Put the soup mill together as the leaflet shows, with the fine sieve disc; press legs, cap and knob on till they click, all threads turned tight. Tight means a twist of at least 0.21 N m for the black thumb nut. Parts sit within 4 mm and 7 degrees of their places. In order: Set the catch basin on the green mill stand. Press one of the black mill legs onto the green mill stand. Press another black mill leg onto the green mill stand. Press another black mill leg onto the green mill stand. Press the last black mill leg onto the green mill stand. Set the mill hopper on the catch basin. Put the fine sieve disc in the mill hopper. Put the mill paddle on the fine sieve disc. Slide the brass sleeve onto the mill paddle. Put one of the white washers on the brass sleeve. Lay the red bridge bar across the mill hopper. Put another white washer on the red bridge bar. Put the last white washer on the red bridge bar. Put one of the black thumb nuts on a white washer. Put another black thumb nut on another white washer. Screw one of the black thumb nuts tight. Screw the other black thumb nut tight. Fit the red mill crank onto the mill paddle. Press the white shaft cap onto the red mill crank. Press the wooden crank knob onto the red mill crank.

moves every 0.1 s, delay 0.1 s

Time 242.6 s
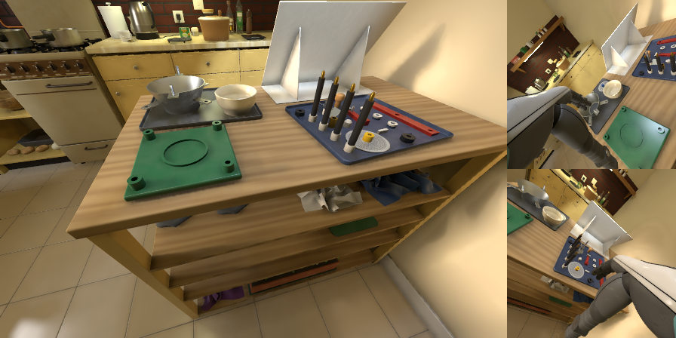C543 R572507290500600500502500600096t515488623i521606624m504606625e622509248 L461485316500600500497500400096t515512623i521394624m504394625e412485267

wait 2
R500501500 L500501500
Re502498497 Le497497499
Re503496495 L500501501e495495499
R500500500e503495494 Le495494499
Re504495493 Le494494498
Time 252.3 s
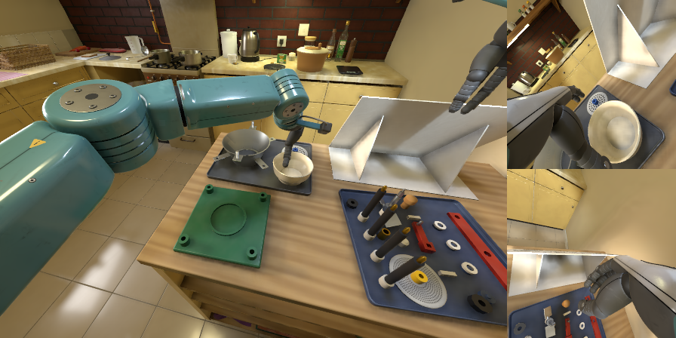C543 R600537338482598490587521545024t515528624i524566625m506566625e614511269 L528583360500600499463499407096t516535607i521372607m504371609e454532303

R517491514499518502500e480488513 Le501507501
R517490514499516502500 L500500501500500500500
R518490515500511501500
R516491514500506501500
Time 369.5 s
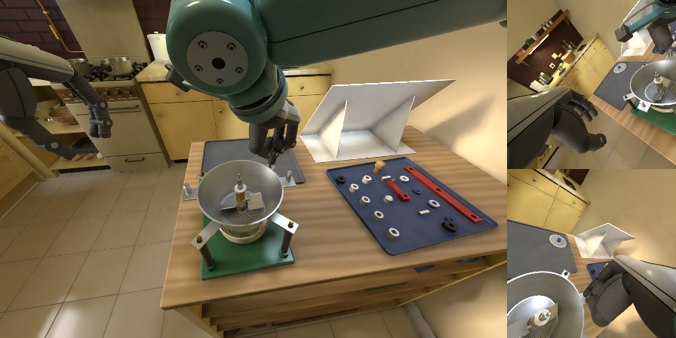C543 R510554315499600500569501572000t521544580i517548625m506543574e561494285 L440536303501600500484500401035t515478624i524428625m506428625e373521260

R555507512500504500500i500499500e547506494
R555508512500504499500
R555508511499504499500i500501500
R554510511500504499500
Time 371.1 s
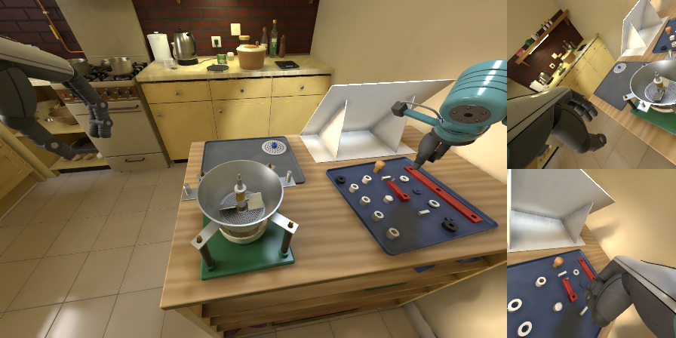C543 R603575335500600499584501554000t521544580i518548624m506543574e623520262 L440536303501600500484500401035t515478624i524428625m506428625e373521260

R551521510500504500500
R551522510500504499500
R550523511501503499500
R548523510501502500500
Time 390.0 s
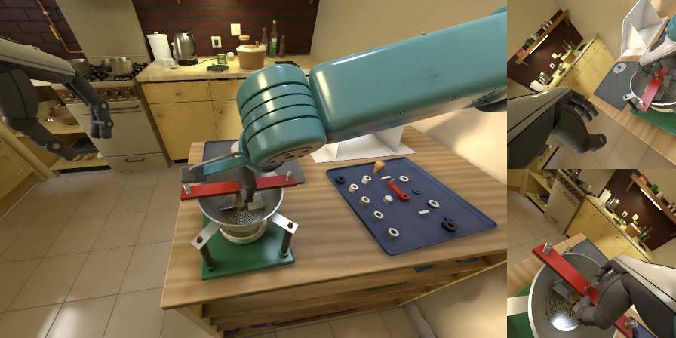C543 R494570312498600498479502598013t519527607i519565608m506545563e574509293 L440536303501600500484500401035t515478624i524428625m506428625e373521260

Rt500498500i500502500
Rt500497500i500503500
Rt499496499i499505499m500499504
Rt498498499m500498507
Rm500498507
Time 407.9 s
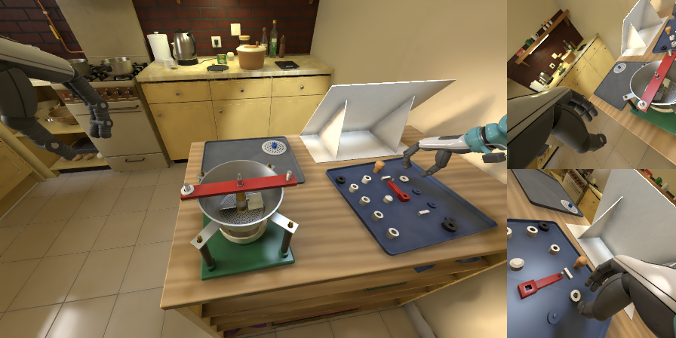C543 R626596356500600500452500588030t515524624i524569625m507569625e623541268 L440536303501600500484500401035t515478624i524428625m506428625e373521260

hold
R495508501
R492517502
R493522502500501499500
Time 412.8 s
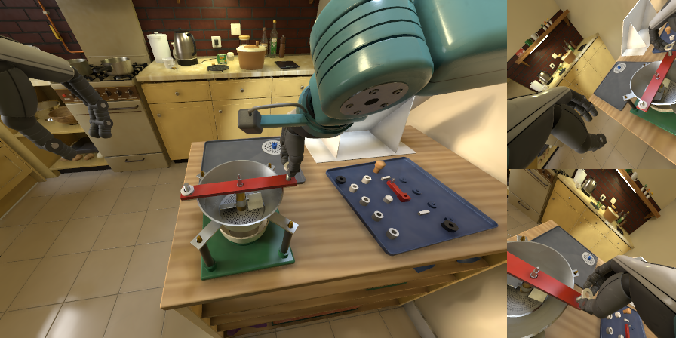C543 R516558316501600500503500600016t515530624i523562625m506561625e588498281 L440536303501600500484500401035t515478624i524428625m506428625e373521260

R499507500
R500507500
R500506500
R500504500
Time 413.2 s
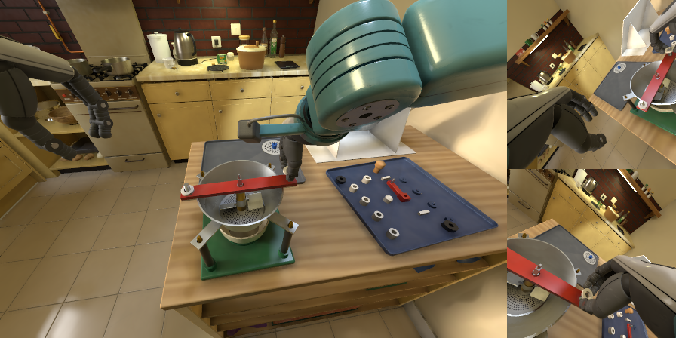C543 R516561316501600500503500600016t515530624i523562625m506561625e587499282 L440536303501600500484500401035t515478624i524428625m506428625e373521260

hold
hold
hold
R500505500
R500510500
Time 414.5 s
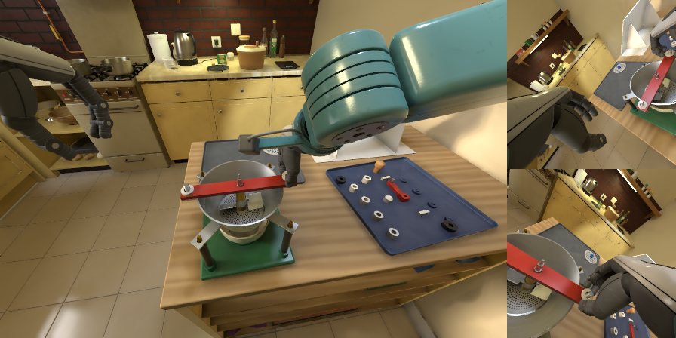C543 R516564316501600501503499600020t515527624i524564625m505560623e587500283 L440536303501600500484500401035t515478624i524428625m506428625e373521260

Rt500495500i500505500m501512502
Rm501513503
Rt501499500m501513503
Ri500501500m501512504
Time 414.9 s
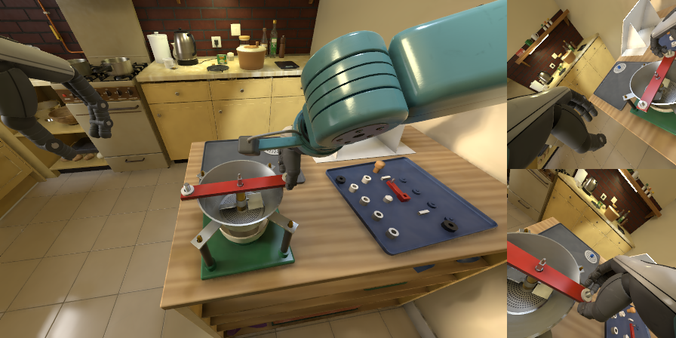C543 R516564315501600501503499600030t514523624i524569625m506566623e587500283 L440536303501600500484500401035t515478624i524428625m506428625e373521260

R501502501t500498500i500503500m501515504
R501490501m501506501
R503478502m500497499
R516482511m499494499e516497489
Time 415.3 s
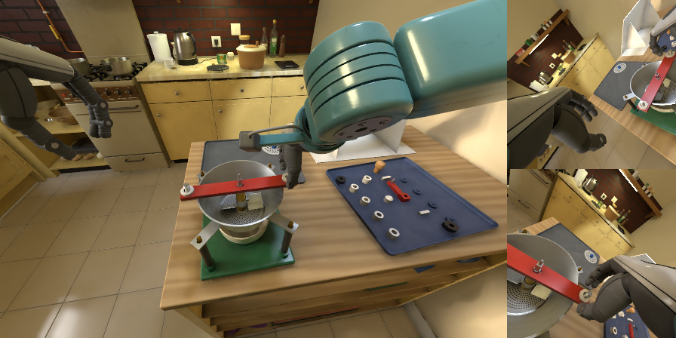C543 R516562315501600500503500600039t515521624i524572625m507578626e587500283 L440536303501600500484500401035t515478624i524428625m506428625e373520259

R532495521e528507489
R540510527m500498500e534518492
R541521527m500499500e532523494
R540527526500500500500e530525494
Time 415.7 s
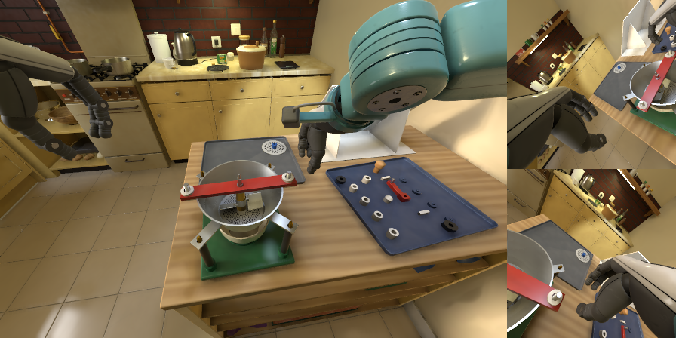C543 R529562325501600500503500600037t515521624i524572625m506573625e597503279 L440536303501600500484500401035t515478624i524428625m506428625e373520259

R539529526e526525494
R539530526e523525494
R538531525e520524494
R538531525e518524494
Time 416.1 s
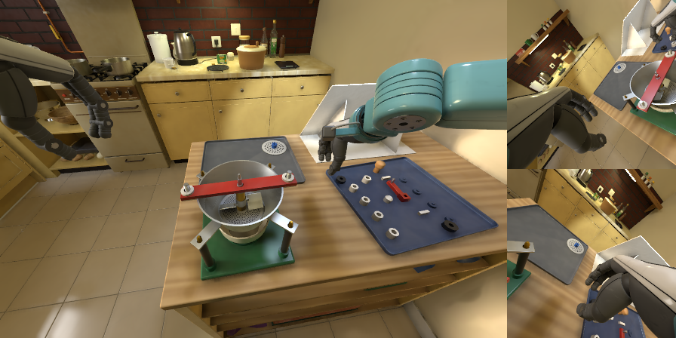C543 R546574336500600500502500600037t515521624i524572625m506573625e608514276 L440536303501600500484500401035t515478624i524428625m506428625e373521259

R538531525500500500500e516523494
R538532525e512519495
R536531524
R532528521
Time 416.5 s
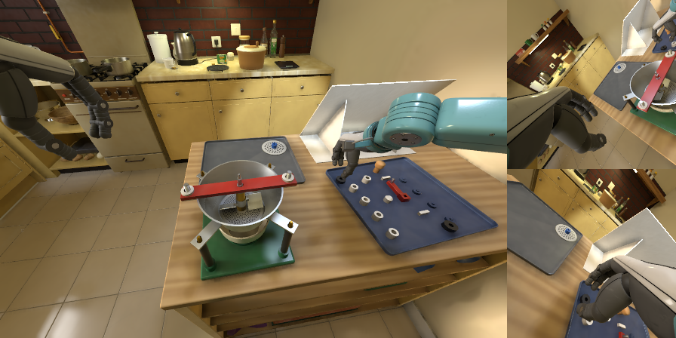C543 R562588347500600499502501600037t515521624i524572625m506573625e615523274 L440536303501600500484500401035t515478624i524428625m506428625e373520259

R527523517
R517514511
R507506506
R502502502
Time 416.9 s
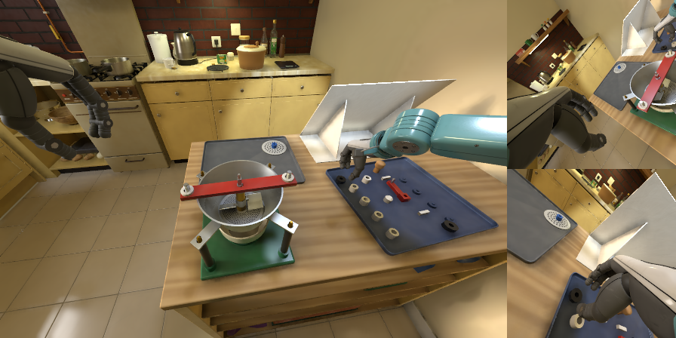C543 R572596353500600499502501600037t515521624i524572625m506573625e617529274 L440536303501600500484500401035t515478624i524428625m506428625e373520259

hold
hold
hold
hold
R496507503
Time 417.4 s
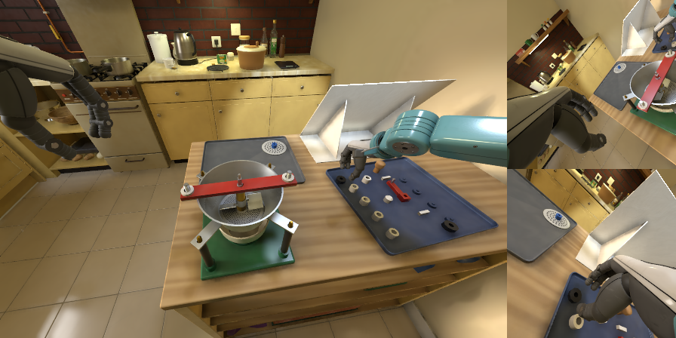C543 R572596353500600500502500600037t515521624i524572625m506573625e617529274 L440536303501600500484500401035t515478624i524428625m506428625e373520259

R493516505
R494522504500500501500
R498522502e497508505
R500515500e498504503
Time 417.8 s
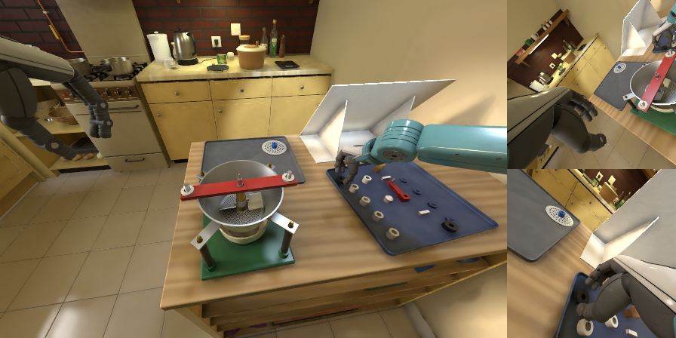C543 R570603355500600499503501600037t515521624i524572625m506573625e615532277 L440536303501600500484500401035t515478624i524428625m506428625e373520259

R500507500t500502500i500498500m500497500
R500503500t500504500i500496500m500495500
R500502500i500496500m500495500
Rt500504500i500496500m500495500
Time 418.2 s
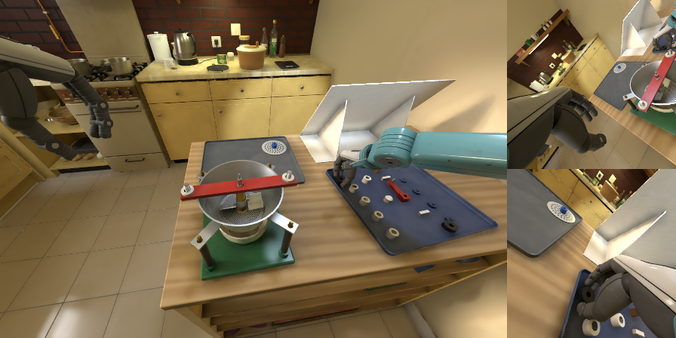C543 R570606355499600500503500600031t515523624i524569625m506569625e614533278 L440536303501600500484500401035t515478624i524428625m506428625e373521259

Rt500503500i500496500m500495500
Rt500503500i500496500m500495500
Rt500499500i500496500m500500499
Ri500496500m500501499
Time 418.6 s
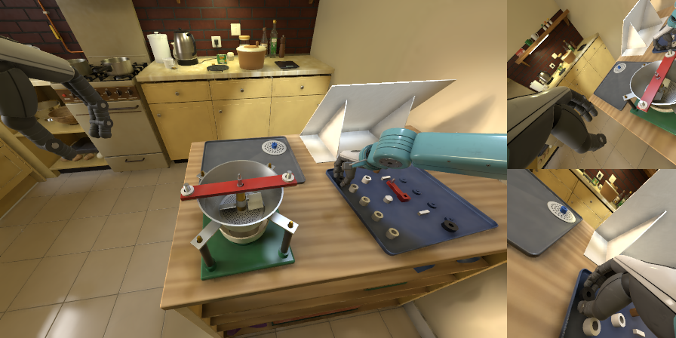C543 R570606355499600500503500600025t515525624i524565625m506565626e614533278 L440536303501600500484500401035t515478624i524428625m506428625e373521260

Rt500501500i500501500m500499500
Rt501507499i500499499m500496499
Rt501509498m500495499
Ri499497499
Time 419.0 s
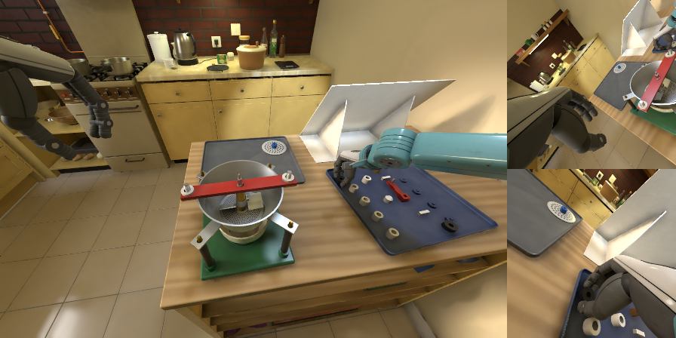C543 R570606355499600500503500600024t515526624i524564625m506564625e614533278 L440536303501600500484500401035t515478624i524428625m506428625e373521259

Rt501509498i499496499m500495498
Rt501510498i499495499m500494498
hold
Rm500494498
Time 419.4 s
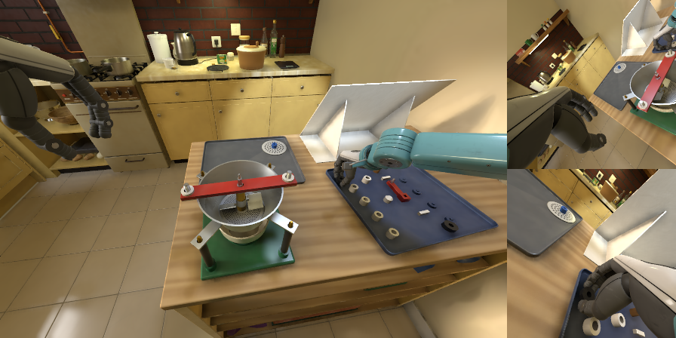C543 R570606355499600500503500600022t515527624i524564625m506564625e614533278 L440536303501600500484500401035t515478624i524428625m506428625e373521259

R499498499t501511498
R495489498501499500500m499493498
R489479495501498500500i499495499
R479469490500497500500t500512497
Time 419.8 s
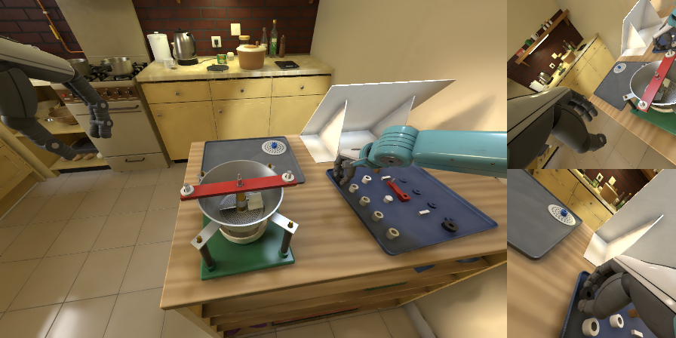C543 R569603354499600501502499600022t515527624i524563625m506564625e615532277 L440536303501600500484500401035t515478624i524428625m506428625e373521259

R470463487499496500500m500493497e495478500
R464461484499495500500
R463463483500495500500
R462465483500495500500t501513496
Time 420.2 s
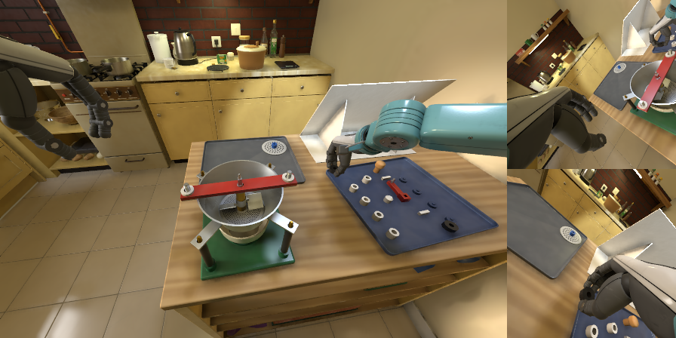C543 R556588348499600500495500600022t515527624i523563625m506564625e613524277 L440536303501600500484500401035t515478624i524428625m506428625e373520259

R461466482500496500500
R459467482499496500500i499494498e481477507
R458468481499495500500t501513497m500492497e478475507
R457470480500495500500t501514497
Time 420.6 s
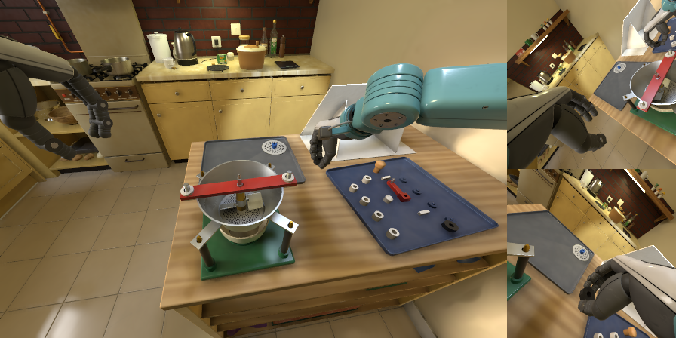C543 R539573340500600500489500599022t515527624i523563625m506564625e607516279 L440536303501600500484500401035t515478624i524428625m506428625e373520260

R456472480500495501500
R456475480500495500500
R455476480500495500500e469480507
R453478479499495500500e467480506
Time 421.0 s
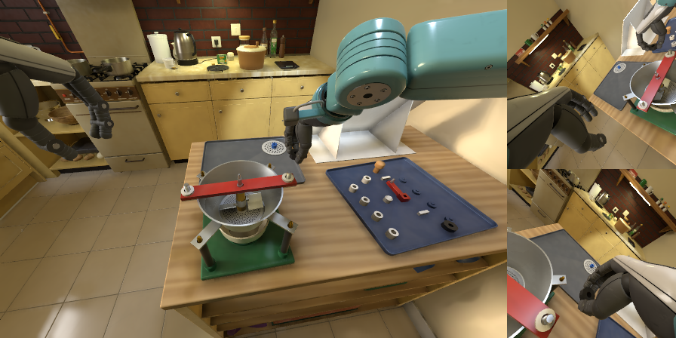C543 R520562331500600500481500598021t515527624i523563625m506564625e596507283 L440536303500600500484500401035t515478624i524428625m506428625e373521259

R453479479499496501500e465482505
R452483479500496501500e464484504
R452486478500495500500e463487504
R451489478500495500500e460488503
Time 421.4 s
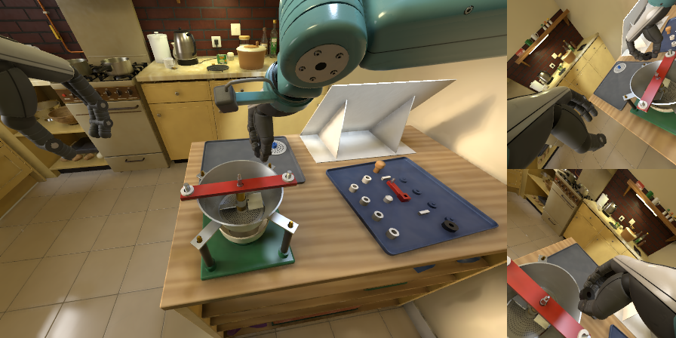C543 R500554322499600500475500597021t515527624i523563625m506564625e581499285 L440536303500600500484500401035t515478624i524428625m506428625e373520259

R450492477500495501500e458490501
R450497477500496501500
R452502478500497500500
R458508481
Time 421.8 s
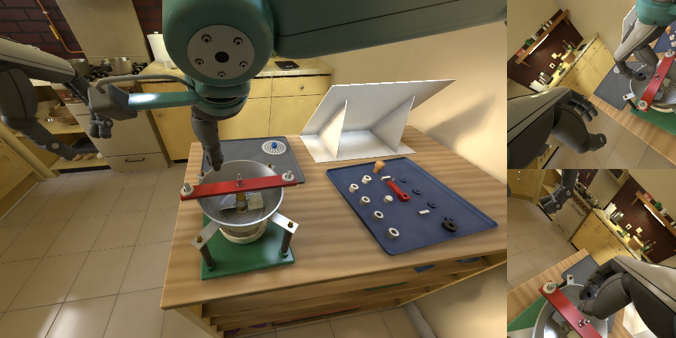C543 R479551312499600499469501595021t515527624i523563625m506564625e563495285 L440536303500600500484500401035t515478624i524428625m506428625e373520260

R468513485e469511506
R482511492e483513508
R494506498
R499503500
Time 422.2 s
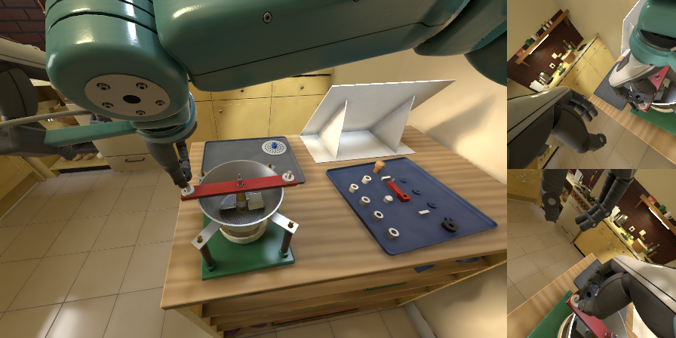C543 R467556307500600499468500595021t515527624i523563625m506564625e549498287 L440536303501600500484500401035t515478624i524428625m506428625e373521259

hold
hold
hold
Rt500514496
hold
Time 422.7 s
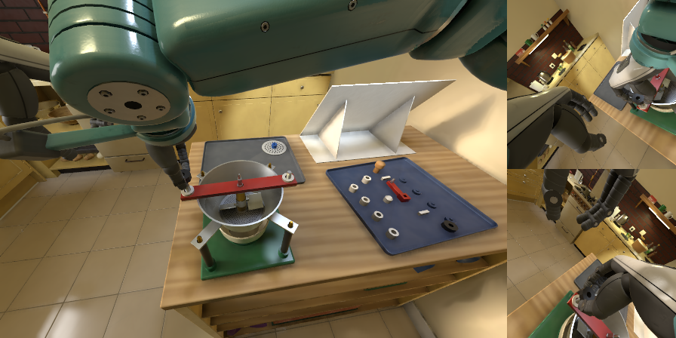C543 R467556307499600499468500595021t515527624i523563625m506564625e549499287 L440536303501600500484500401035t515478624i524428625m506428625e373521259

hold
R501502499500500498500
R501505499501500496500e495506503
R500507499e497510506
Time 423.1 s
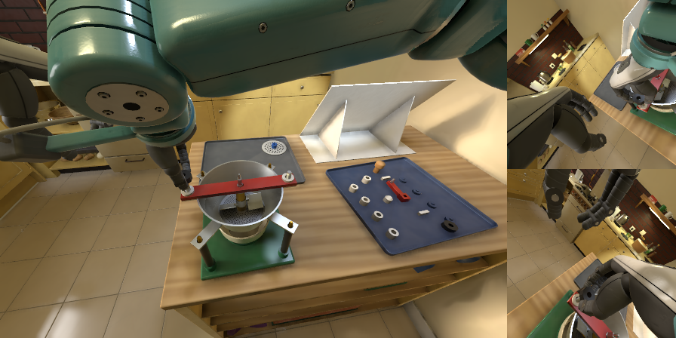C543 R468557307501600500468501595021t515527624i523563625m506564625e548499287 L440536303501600500484500401035t515478624i524428625m506428625e373521260

R500507500e499509506
R500507500
R500507500
R500506500
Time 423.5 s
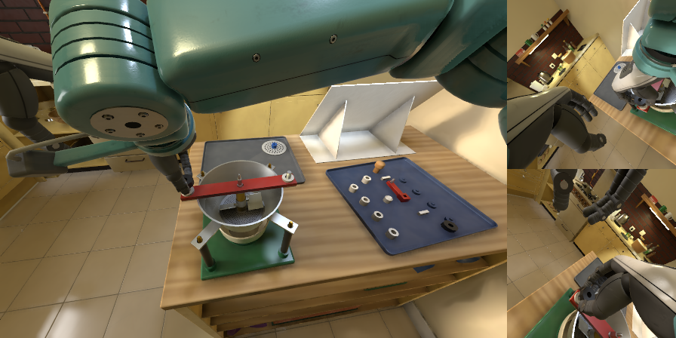C543 R468560307503600500468500595021t515527624i523563625m506564625e547502289 L440536303501600500484500401035t515478624i524428625m506428625e373521260

R500504500
hold
R500501499
hold
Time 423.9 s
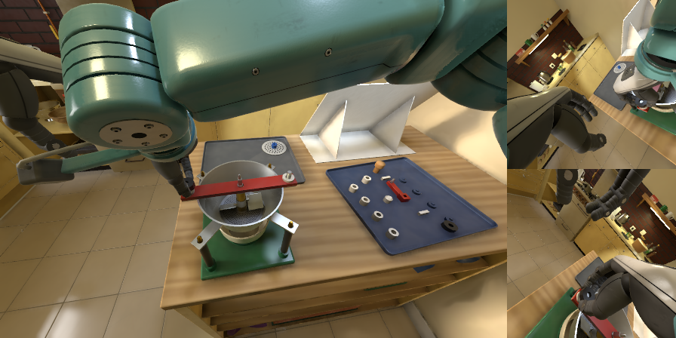C543 R468561307503600500468501595021t515527624i523563625m506564625e547503290 L440536303501600500484500401035t515478624i524428625m506428625e373521259

hold
Rt500507498i500497499m500496498
Rt500499500i500499500m500499500
Ri500501500m500501500
R500500500t500499500i500502500m500501500
Rt500498500i500502500m500502500
Rt500497500i500503500m500503500
Rt500494500i500507500m500508500
Rt501497500m500506500
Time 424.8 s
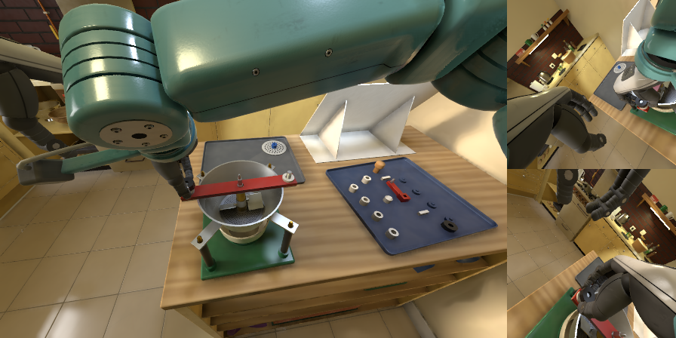C543 R468561307503600500468501595029t514523624i524567625m506568626e547503290 L440536303501600500484500401035t515478624i524428625m506428625e373521260

hold
Ri500502500
R502495501500499500500m500499499
R506486502500498500500
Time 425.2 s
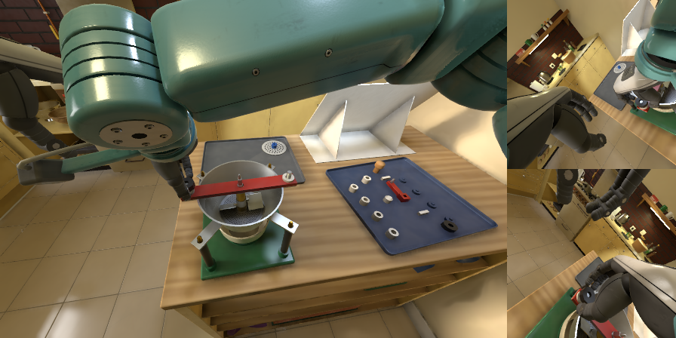C543 R468561307503600500468501595037t515521624i524572625m507573626e547503290 L440536303501600500484500401035t515478624i524428625m506428625e373521260

R520482506500495500500
R538485511500491500500
R551491513499488500500
R556495513499487500500e566511499
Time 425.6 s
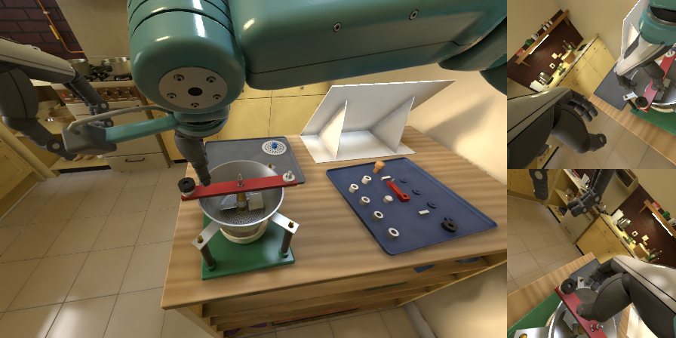C543 R479555310503600501459500591037t515521624i524573625m506572625e558502291 L440536303501600500484500401035t515478624i524428625m506428625e373521260

R556498512500487500500e567514493
R556501511500487500500e564519489
R556503510499487500500e559522485
R556505509499487500500e558525480
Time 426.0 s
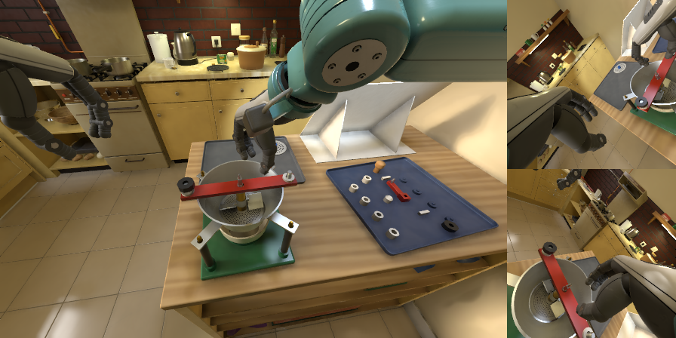C543 R503554315502600501442500581037t515521624i524573625m506572625e586508288 L440536303501600500484500401035t515478624i524428625m506428625e373521259

R556506508500487500500e553527476
R556508507500487500500e547525472
R556509506500487500500
R556510505500487499500
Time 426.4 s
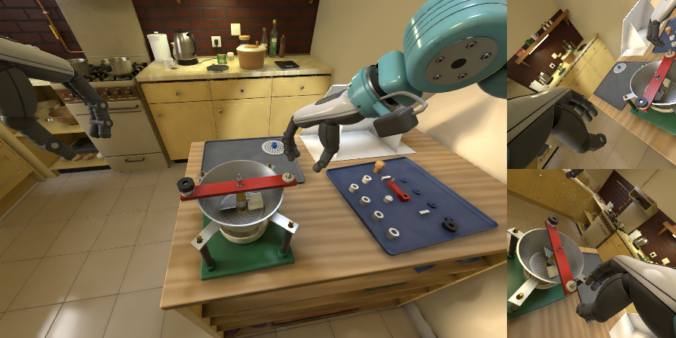C543 R527557318501600501427500569037t515521624i524573625m506572625e609519278 L440536303501600500484500401035t515478624i524428625m506428625e373521259

R556512504499487499500
R556514503499487500500
R555515502500487500500
R555516501500487499500
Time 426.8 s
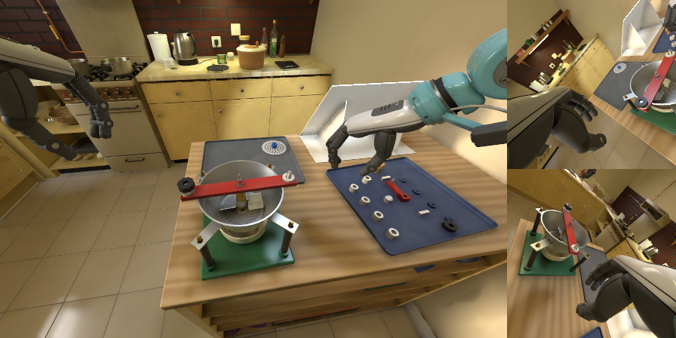C543 R551562320500600501416500554037t515521624i524573625m506572625e624530265 L440536303501600500484500401035t515478624i524428625m506428625e373521259

R554517501500486499500
R554518500500486499500
R554519499500487500500e508507481
R554520498500487500500
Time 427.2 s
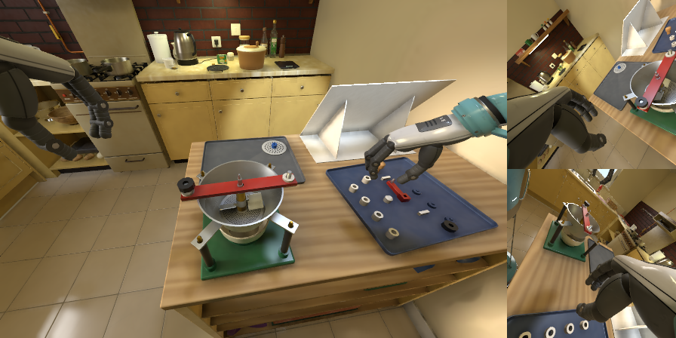C543 R574570320500600501407500536037t515521624i524573625m506572625e630537254 L440536303501600500484500401035t515478624i524428625m506428625e373521259

R553521498499487499500
R552523497499486499500
R551523496500486499500
R551524495500487499500
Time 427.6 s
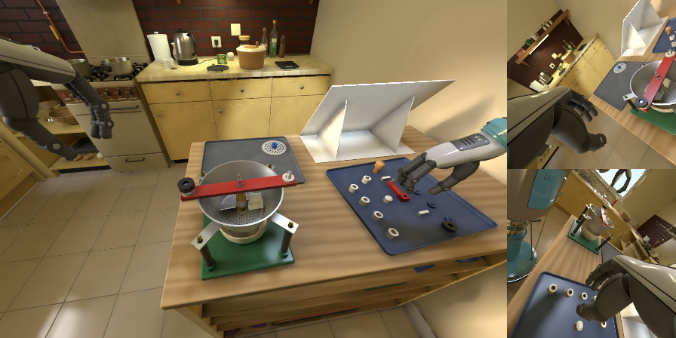C543 R597579319499600500402499517037t515521624i524573625m506572625e631540250 L440536303501600500484500401035t515478624i524428625m506428625e373521259

R551525494500489499500
R550527494500492499500
R545526493500495499500
R538523493e499502506
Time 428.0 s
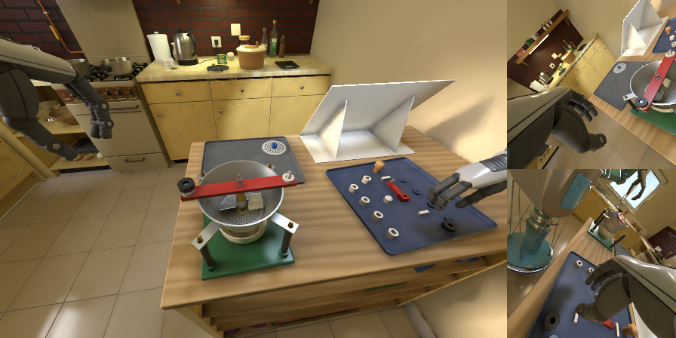C543 R618590317499600500400499504037t515521624i524573625m506572625e631543251 L440536303501600500484500401035t515478624i524428625m506428625e373521259

R527516495
R515508498
R505504499
R501502500
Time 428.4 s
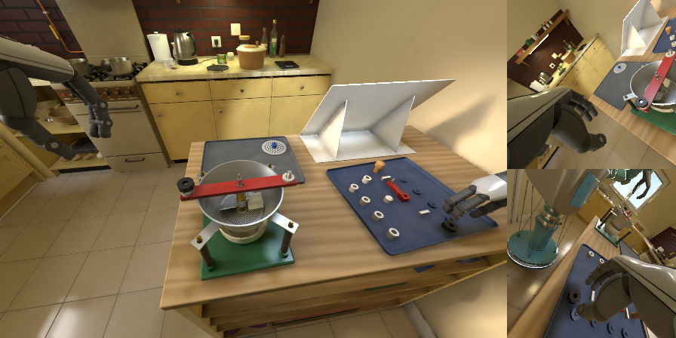C543 R628596315499600500400499502037t515521624i524573625m506572625e631544252 L440536303501600500484500401035t515478624i524428625m506428625e373520259

hold
hold
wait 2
R497508497
R494516494
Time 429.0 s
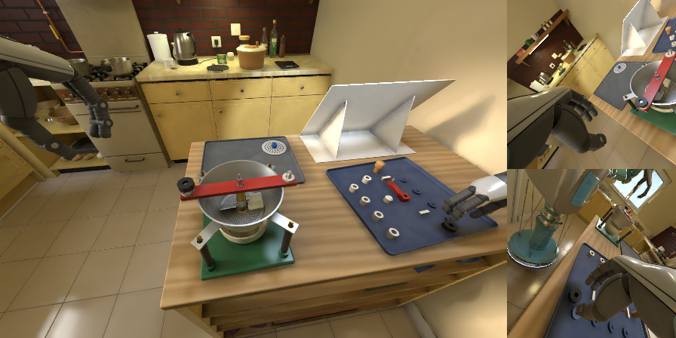C543 R628596315500600500400500502037t515521624i524573625m506572625e631544252 L440536303501600500484500401035t515478624i524428625m506428625e373520260

R495522494
R498522497
R500515500
R500507500t500502500i500498500m500498500
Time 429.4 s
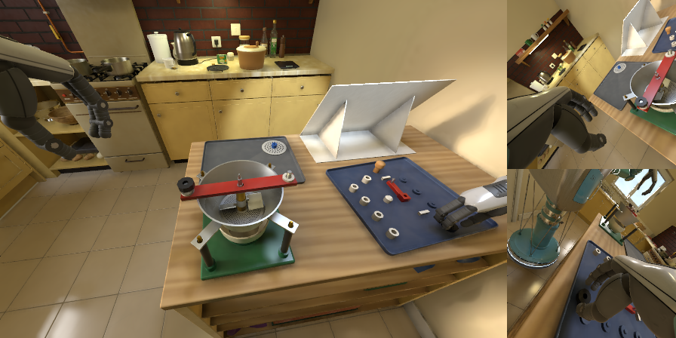C543 R627604313500600500400500502037t515521624i524573625m506572625e631546250 L440536303501600500484500401035t515478624i524428625m506428625e373520260

R500503500t500505500i500496500m500496500
Ri500496500
R500501500t500504500i500496500m500496500
Rt500504500i500496500m500496500
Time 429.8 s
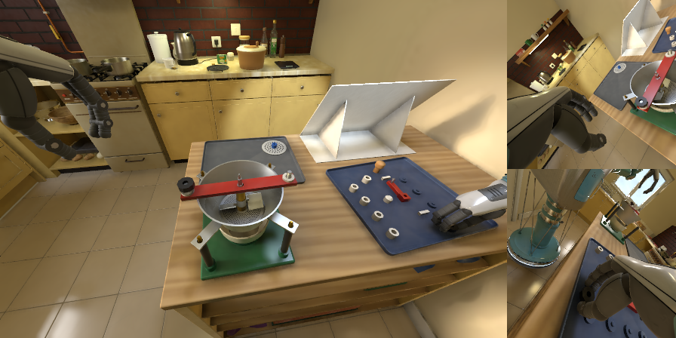C543 R627606313500600500400500502030t515525624i524569625m506569625e631547251 L440536303501600500484500401035t515478624i524428625m506428625e373520260

Ri500496500m500496500
Rt500499500i500496500m500501500
Ri500495500
Rt500505499i500499500m500498500
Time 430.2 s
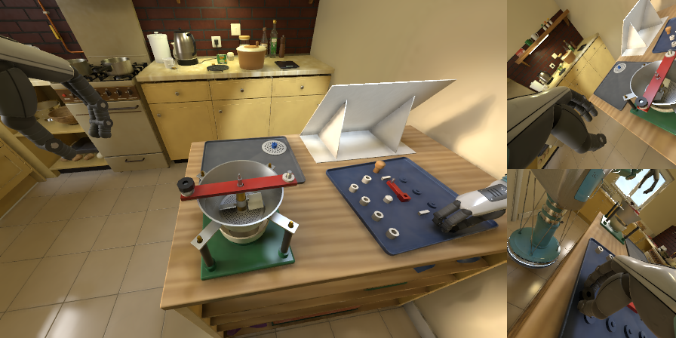C543 R627606313500600500400500502025t515526625i524565625m506566625e631547251 L440536303501600500484500401035t515478624i524428625m506428625e373520260

Rt501511498i499499499m500495499
Rt501510498m500496499
Ri499497499
Rt500508498i500496499m500495498
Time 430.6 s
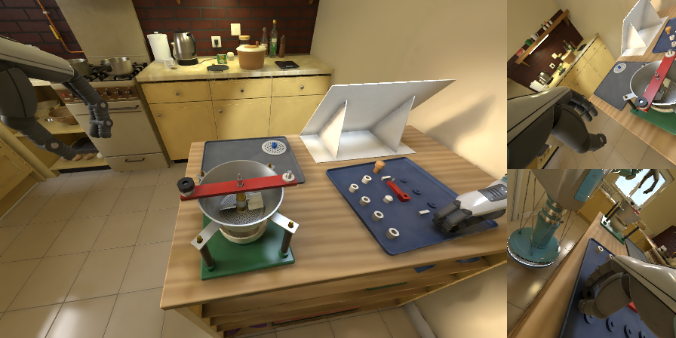C543 R627606313500600500400500502023t516528624i523565625m507566625e631547251 L440536303501600500484500401035t515478624i524428625m506428625e373520260

Rt500510498i500495499
hold
Ri499495499
R499498500m499494498 L500500500500499500500i500501500m500501500
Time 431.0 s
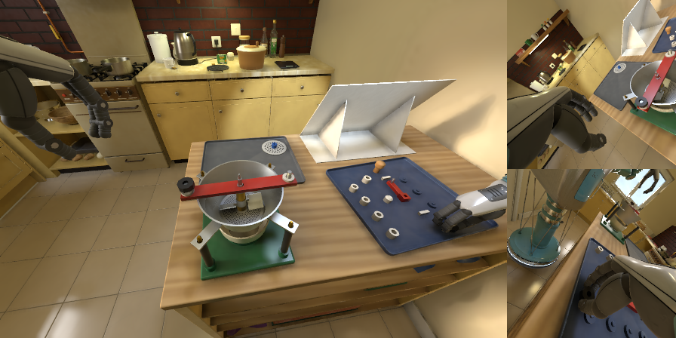C543 R627606313500600500400500503022t516528624i524565625m507566625e631547251 L440536303501600500484500401035t515478624i524428625m506428625e373520260

R492491500500499500500 L503502501500492500500t500496500m500502500
R484481501500497500500 L506504501500485500500t500499500m500501500
R471474501500495500500 L508504501500482500500t500496500i500501500m500502500
R460469502500494500500 L508504500500482500500t500501500m500499500
